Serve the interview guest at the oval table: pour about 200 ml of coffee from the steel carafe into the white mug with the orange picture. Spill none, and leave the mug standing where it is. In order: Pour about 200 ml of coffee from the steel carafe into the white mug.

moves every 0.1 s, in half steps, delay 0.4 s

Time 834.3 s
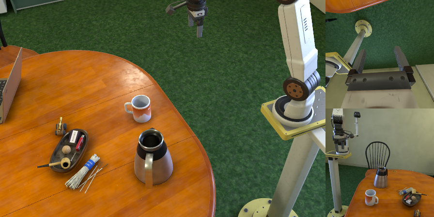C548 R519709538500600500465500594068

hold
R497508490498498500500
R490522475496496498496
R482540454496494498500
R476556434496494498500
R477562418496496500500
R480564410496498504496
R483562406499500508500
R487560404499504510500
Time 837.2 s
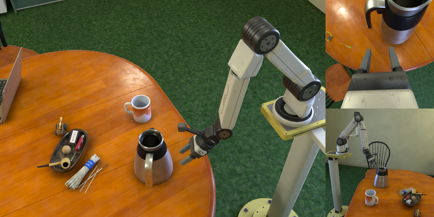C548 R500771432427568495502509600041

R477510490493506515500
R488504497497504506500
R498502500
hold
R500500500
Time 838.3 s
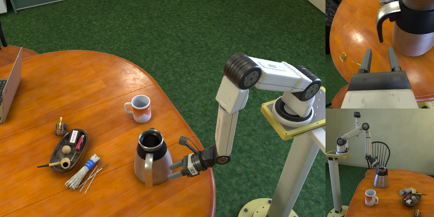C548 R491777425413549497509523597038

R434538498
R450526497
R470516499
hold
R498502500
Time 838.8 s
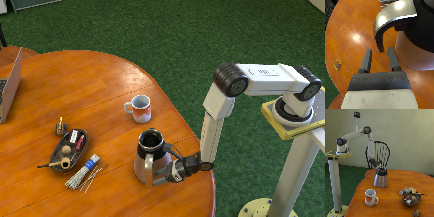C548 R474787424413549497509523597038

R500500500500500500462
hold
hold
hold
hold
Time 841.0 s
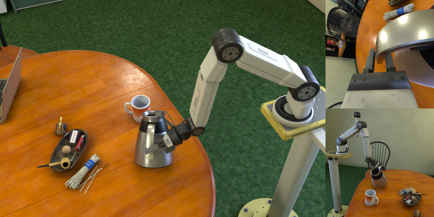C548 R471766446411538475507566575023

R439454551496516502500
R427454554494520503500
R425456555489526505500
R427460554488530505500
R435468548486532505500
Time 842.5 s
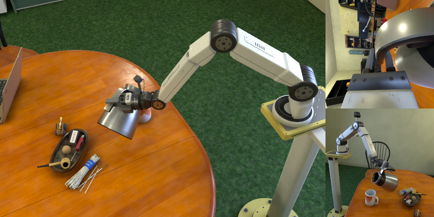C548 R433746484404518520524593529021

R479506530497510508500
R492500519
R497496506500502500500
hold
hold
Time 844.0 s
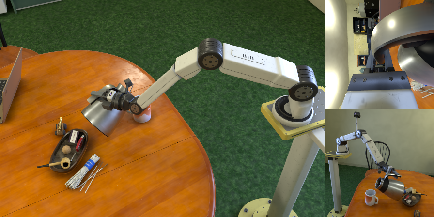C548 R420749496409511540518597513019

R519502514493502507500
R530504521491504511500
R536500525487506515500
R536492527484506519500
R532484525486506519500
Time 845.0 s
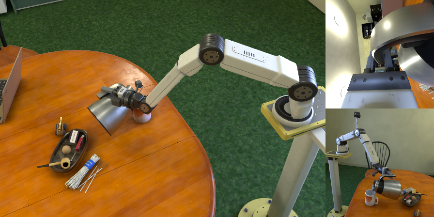C548 R429749503410502544502600498019

R506488505495500508500
R506490505497500506500
R506490505497500506500
R504490504497500506500
R504490504495500506500
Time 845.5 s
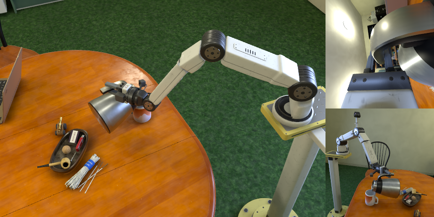C548 R432746505410498544494599492019

R506490505495500506500
R506490505497500506500
R506490505497500506500
R506490503495500506500
R506490503495500506500
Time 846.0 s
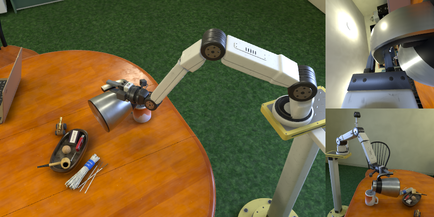C548 R433745506410496544490599489019

R506492505497500506500
R506492505497500506500
R506490505497500506500
R504490504495500506500
R504490504495500506500
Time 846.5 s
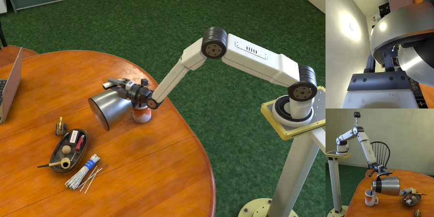C548 R435744507410493544486598486019

R506490503497500506500
R506490505497500508500
hold
hold
hold
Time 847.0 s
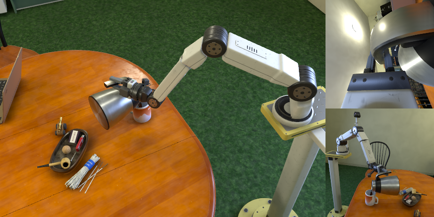C548 R436742508411491544482597483019

hold
hold
hold
R502496500498500502500
hold
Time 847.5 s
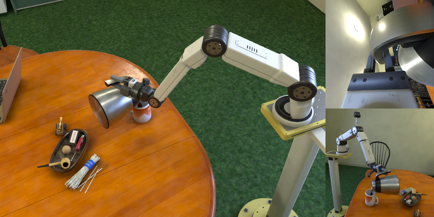C548 R437742509411490544480596483019

R502494502
R500494502498500504500
R500494502
hold
R502494500
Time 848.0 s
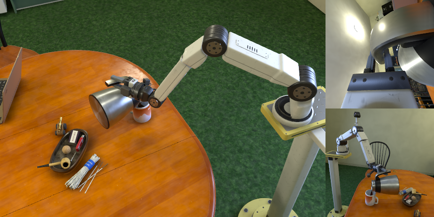C548 R437742509411490544481596482019

hold
hold
hold
hold
hold
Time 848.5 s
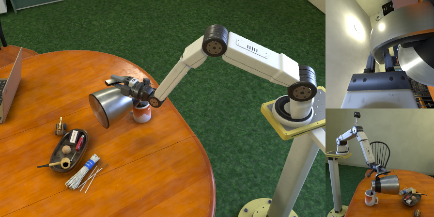C548 R437741509411490544480596481019

hold
R500498500
hold
hold
hold
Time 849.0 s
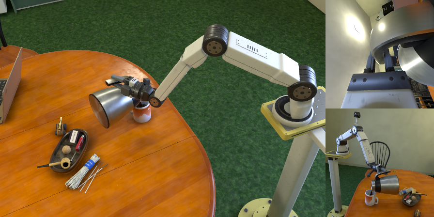C548 R437741509411490544480596481019

hold
hold
R498498498
R496500498502500500500
hold
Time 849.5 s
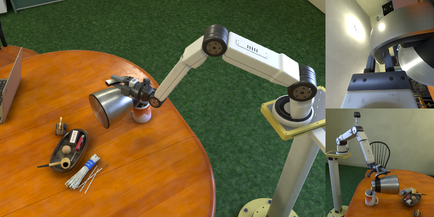C548 R437742509411490544480596481019

R498496500
hold
hold
hold
hold
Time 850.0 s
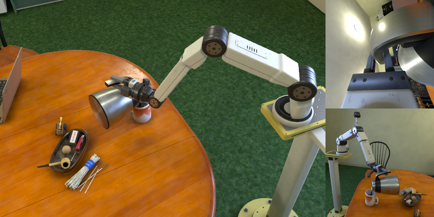C548 R437742509411490544481597483019

R491504493505500494500
R481514484509500487500
R472524477514500479500
R466530475518500476500
R466528475518500476500
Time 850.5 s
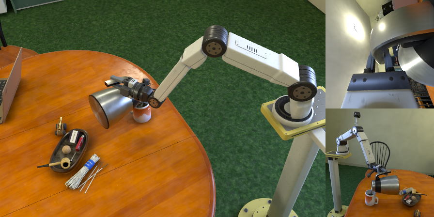C548 R437742509411490544481597483019

R470520477516500477500
R472510477516500479500
R476504480514500483500
R485498487507498491500
R494496495502498496500
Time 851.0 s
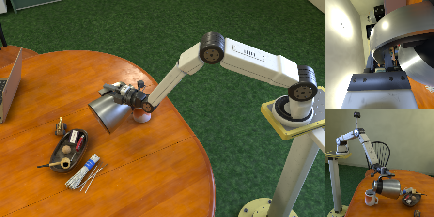C548 R429750503410503544502600499019

hold
hold
hold
R502496500502500498500
hold
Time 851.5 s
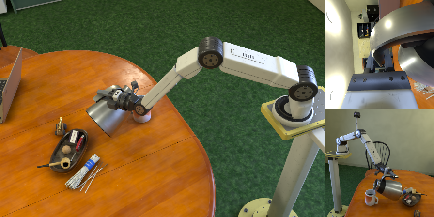C548 R424751499411509544513599506019

R498494500
R492494495505500494500
R487492489507500491500
R486486479509498489500
R495480471511494489500
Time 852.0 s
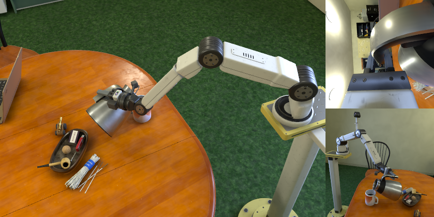C548 R424751499411509544513599507019

R524476462511486487500
R548476456511480487500
R558480455513474485500
R556484457515470485500
R550490462515468487500
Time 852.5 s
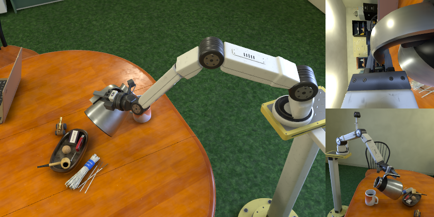C548 R423748494410514542522597514019

R543494464517468490500
R543502464519468490500
R544506462519468488500
R546510460519470490500
R548514458519470492500
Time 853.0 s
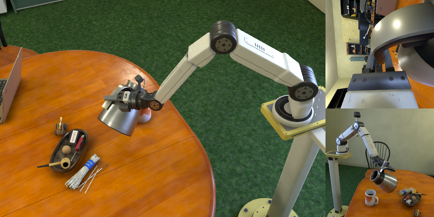C548 R437745483404521520526591532019

R556522455521468492500
R567528452521470492500
R573532448521472494500
R573534446518476496500
R565534452516482497500
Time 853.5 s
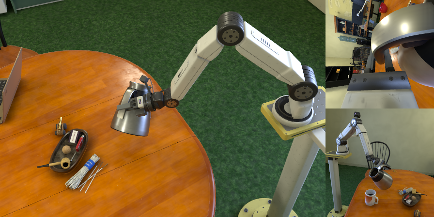C548 R449748472404527495521583552019

R554532455514486499500
R538530459514492499500
R522528460514496497500
R506524456518498498500
R498520454524500498500
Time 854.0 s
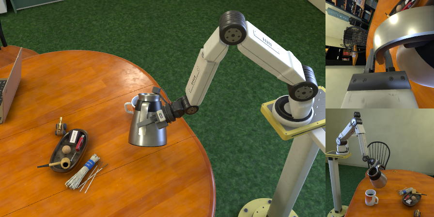C548 R467758459408533478510574567021

R496520453526500498500
R496524453526500496500
R498526456524500496500
R498528456524500498500
R498532460524500498500
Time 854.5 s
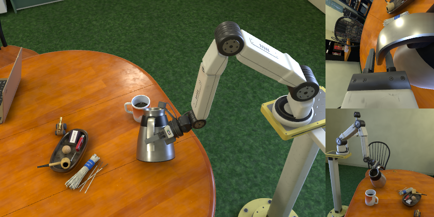C548 R471765447409536481509564577023

R498536462524500496500
R499538466522500496500
R499540468522500498500
R499542472522500498500
R498540474522498498500
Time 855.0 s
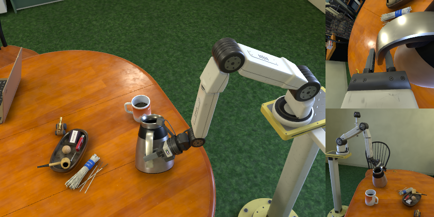C548 R470773435410541489510546588021

R498534480518498498500
R499526484514500497500
R501516490510500499500
R499510494
R498504498504498498500
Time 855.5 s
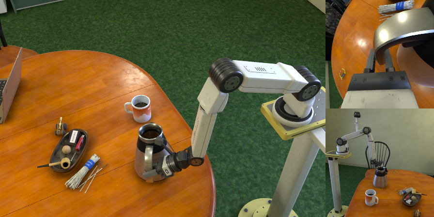C548 R469784427410544497511528595019

hold
hold
hold
R500500500502500500514
hold
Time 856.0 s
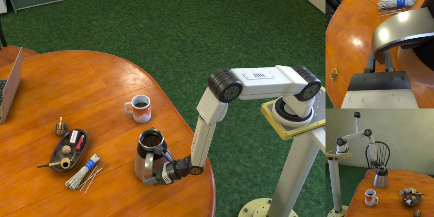C548 R469788425411545500511523597019

hold
hold
R508498501
R518492500
R534482497
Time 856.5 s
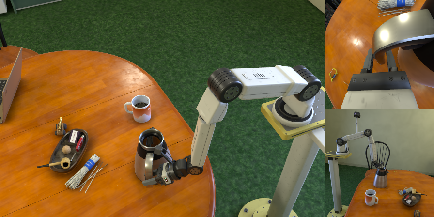C548 R469788425411545500511523597033

R553470495
R565462492500500500512
R571456488
R570454486500500500523
R566454484
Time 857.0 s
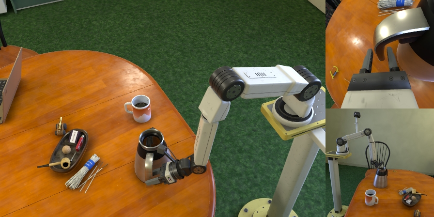C548 R474785425411545500511522597033

R554460485500500500503
R537472487
R521484492
hold
R502500500
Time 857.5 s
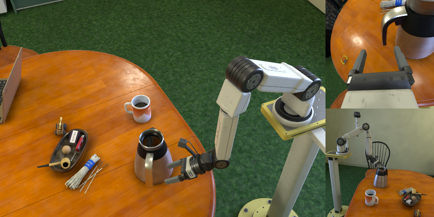C548 R493773421411545500511522597068

hold
R500500500
hold
hold
hold
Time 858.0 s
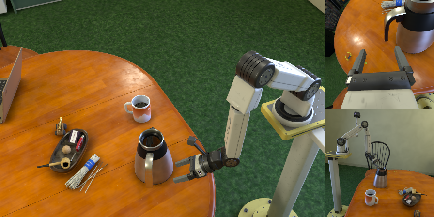C548 R497770420411545500511522597068

hold
hold
hold
hold
hold
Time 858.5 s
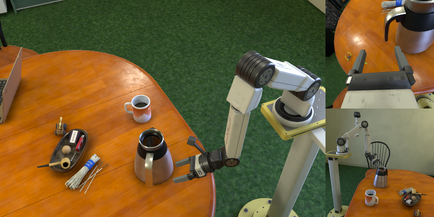C548 R497770420411545500511522597068

hold
hold
hold
hold
hold
